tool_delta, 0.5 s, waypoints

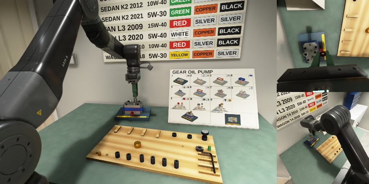R -29 255 833, 0 100 0, -18 0 -98, 19. Base. Camera 410, -1 28 96, 100 5 0

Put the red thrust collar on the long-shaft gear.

R453441528501500498481 B500500500
